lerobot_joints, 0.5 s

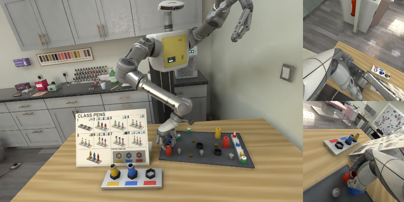R joints 64 56 -88 80 -115 92 -31, 566 -402 57, 0 0 -100, -27 -96 0, 26, tips 14 25 134, 26 65 136, 7 68 135, -11 43 71. L joints 110 2 -31 33 71 -101 81, 693 -203 585, -42 -54 -73, -79 -17 59, 104, tips 9 10 133, 25 -112 135, 6 -113 135, -11 -113 131. Torso joints 895. Base. Camera 1109 -708 593, -83 38 -40, 46 88 -12
{"right_j1.pos": 64.0, "right_j2.pos": 56.3, "right_j3.pos": -88.2, "right_j4.pos": 80.2, "right_j5.pos": -114.8, "right_j6.pos": 92.3, "right_j7.pos": -31.0, "right_grip.pos": 25, "right_thumb_x.pos": 14.3, "right_thumb_y.pos": 24.7, "right_thumb_z.pos": 134.2, "right_index_x.pos": 26.1, "right_index_y.pos": 65.3, "right_index_z.pos": 136.0, "right_middle_x.pos": 7.3, "right_middle_y.pos": 67.7, "right_middle_z.pos": 135.1, "right_ring_x.pos": -11.1, "right_ring_y.pos": 43.3, "right_ring_z.pos": 71.0, "left_j1.pos": 110.0, "left_j2.pos": 2.3, "left_j3.pos": -31.3, "left_j4.pos": 33.5, "left_j5.pos": 71.4, "left_j6.pos": -100.8, "left_j7.pos": 81.5, "left_grip.pos": 100, "left_thumb_x.pos": 8.8, "left_thumb_y.pos": 9.9, "left_thumb_z.pos": 133.1, "left_index_x.pos": 24.9, "left_index_y.pos": -112.5, "left_index_z.pos": 134.8, "left_middle_x.pos": 6.5, "left_middle_y.pos": -112.5, "left_middle_z.pos": 135.3, "left_ring_x.pos": -11.4, "left_ring_y.pos": -113.2, "left_ring_z.pos": 131.3, "t1.pos": 894.6, "forward.pos": 0.0, "left.pos": 0.0, "turn_left.pos": 0.0}

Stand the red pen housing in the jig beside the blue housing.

{"right_j1.pos": 64.0, "right_j2.pos": 56.4, "right_j3.pos": -88.2, "right_j4.pos": 80.2, "right_j5.pos": -114.8, "right_j6.pos": 92.3, "right_j7.pos": -31.0, "right_grip.pos": 7, "right_thumb_x.pos": 15.9, "right_thumb_y.pos": 39.9, "right_thumb_z.pos": 131.3, "right_index_x.pos": 25.2, "right_index_y.pos": 61.4, "right_index_z.pos": 134.0, "right_middle_x.pos": 6.5, "right_middle_y.pos": 60.0, "right_middle_z.pos": 133.1, "right_ring_x.pos": -11.0, "right_ring_y.pos": 43.3, "right_ring_z.pos": 66.2, "left_j1.pos": 110.0, "left_j2.pos": 2.3, "left_j3.pos": -31.3, "left_j4.pos": 33.5, "left_j5.pos": 71.4, "left_j6.pos": -100.8, "left_j7.pos": 81.5, "left_grip.pos": 100, "left_thumb_x.pos": 8.8, "left_thumb_y.pos": 9.9, "left_thumb_z.pos": 133.1, "left_index_x.pos": 24.9, "left_index_y.pos": -112.5, "left_index_z.pos": 134.8, "left_middle_x.pos": 6.5, "left_middle_y.pos": -112.5, "left_middle_z.pos": 135.3, "left_ring_x.pos": -11.4, "left_ring_y.pos": -113.2, "left_ring_z.pos": 131.3, "t1.pos": 894.6, "forward.pos": 0.0, "left.pos": 0.0, "turn_left.pos": 0.0}
